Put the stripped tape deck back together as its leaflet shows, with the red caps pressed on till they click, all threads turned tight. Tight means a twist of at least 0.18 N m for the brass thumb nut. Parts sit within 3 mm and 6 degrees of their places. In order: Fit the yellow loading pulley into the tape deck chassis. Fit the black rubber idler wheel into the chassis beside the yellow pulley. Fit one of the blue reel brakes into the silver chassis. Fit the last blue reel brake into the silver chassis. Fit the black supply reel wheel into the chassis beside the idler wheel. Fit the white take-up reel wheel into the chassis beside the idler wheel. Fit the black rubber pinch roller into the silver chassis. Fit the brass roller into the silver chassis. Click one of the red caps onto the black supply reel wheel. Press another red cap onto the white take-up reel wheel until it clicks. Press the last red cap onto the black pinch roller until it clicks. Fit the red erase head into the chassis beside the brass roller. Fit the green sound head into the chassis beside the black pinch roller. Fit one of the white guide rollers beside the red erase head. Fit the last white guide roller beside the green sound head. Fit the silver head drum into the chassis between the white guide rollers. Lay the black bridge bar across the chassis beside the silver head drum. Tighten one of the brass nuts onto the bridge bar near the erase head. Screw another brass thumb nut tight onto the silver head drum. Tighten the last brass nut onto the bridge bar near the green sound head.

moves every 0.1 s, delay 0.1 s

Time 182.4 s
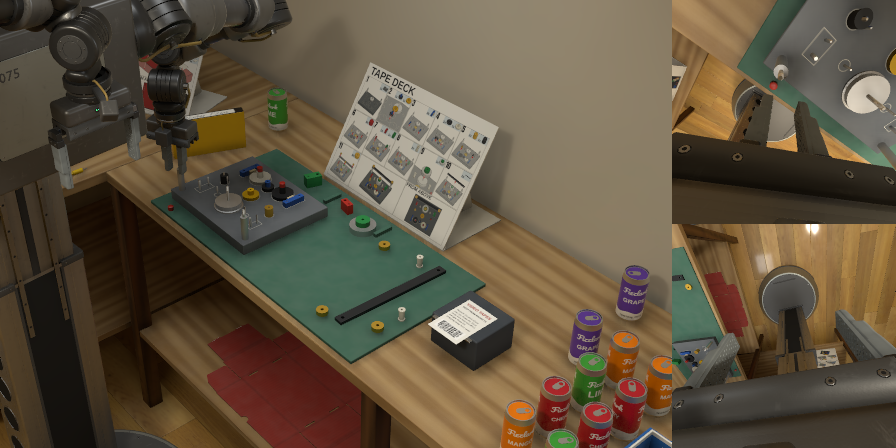C535 R409707580500600500428500430110e374623529 L405812746500600500589500455026e459716754

L496540497
L500529499
L500516500
hold
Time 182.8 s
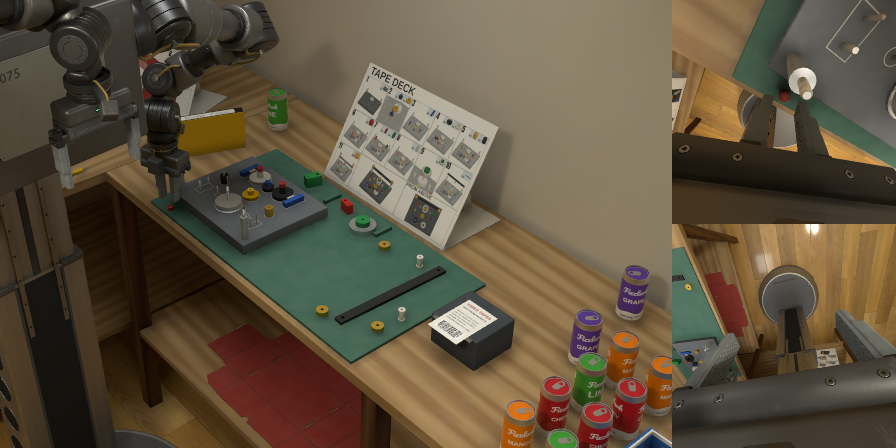C535 R409707580500600500428500430110e374623529 L402828744500600500586500449026e453726752

L500501500
hold
hold
L500505500
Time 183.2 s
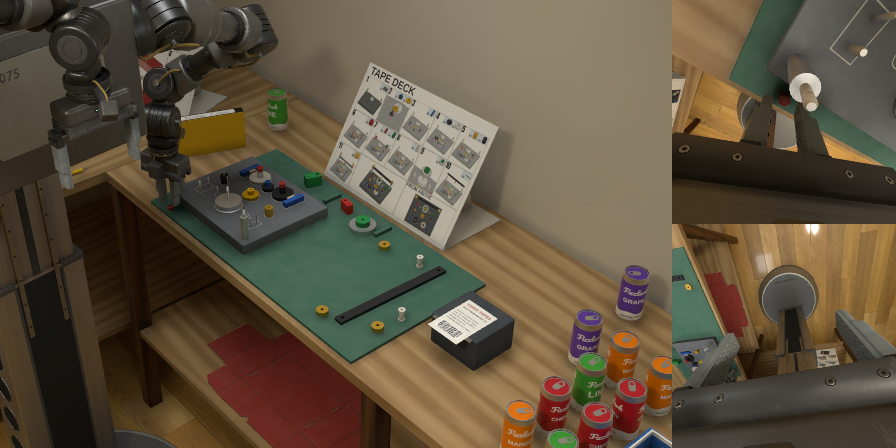C535 R409707580500600500428500430110e374623529 L402830744500600500586500449026e453727752

L500511500
L500513500
L500510500e500508495
L500506500
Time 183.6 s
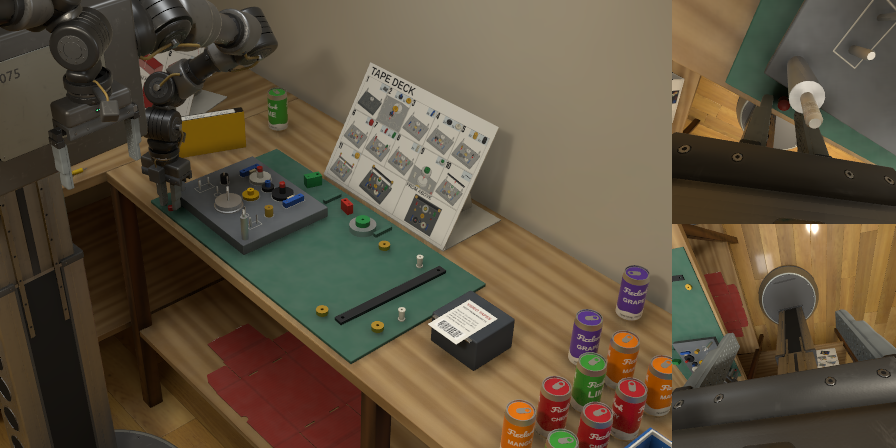C535 R409707580500600500428500430110e374623529 L402833744500600500586500449026e453728751

hold
hold
hold
hold
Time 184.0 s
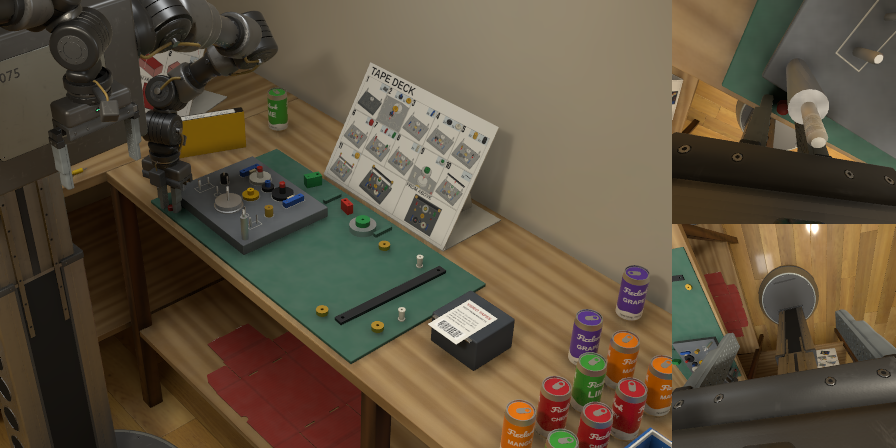C535 R409707580500600500428500430110e374623529 L402835744500600500586500449026e453730750

L499499500500501500474
hold
L500500500
hold
hold
